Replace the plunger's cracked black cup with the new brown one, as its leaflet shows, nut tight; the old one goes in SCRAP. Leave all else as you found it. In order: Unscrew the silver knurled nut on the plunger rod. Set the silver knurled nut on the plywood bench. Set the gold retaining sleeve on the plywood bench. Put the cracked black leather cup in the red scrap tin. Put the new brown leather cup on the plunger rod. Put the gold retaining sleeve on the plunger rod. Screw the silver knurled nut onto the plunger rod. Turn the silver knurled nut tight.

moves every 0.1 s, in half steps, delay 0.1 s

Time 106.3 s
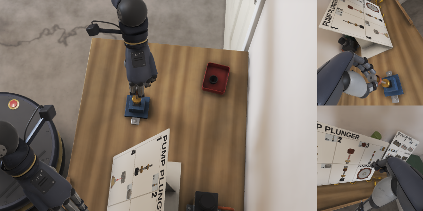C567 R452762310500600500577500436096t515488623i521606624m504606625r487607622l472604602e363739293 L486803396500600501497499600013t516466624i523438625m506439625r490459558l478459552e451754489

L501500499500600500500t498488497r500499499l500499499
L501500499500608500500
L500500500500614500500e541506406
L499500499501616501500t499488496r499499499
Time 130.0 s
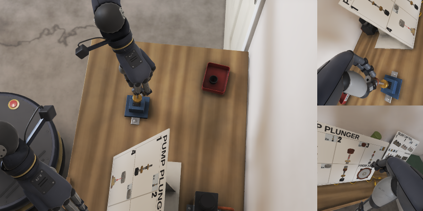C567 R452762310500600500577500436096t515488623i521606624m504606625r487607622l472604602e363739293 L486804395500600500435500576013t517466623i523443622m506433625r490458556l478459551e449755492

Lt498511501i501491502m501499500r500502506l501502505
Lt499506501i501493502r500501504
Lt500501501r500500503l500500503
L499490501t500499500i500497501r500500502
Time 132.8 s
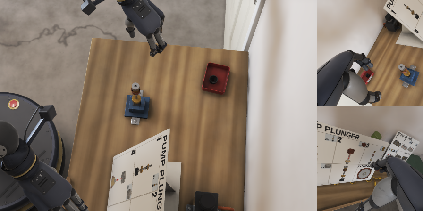C567 R452762310500600500577500436096t515488623i521606624m504606625r487607622l472604602e363739293 L492776413500600500423500563060t515490624i524416625m507416625r490460566l478461559e442750500

hold
hold
hold
hold
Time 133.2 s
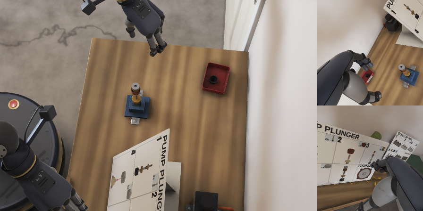C567 R452762310500600500577500436096t515488623i521606624m504606625r487607622l472604602e363739293 L492776413500600500423500563060t515490624i524416625m507416625r490460566l478461559e442750500

done
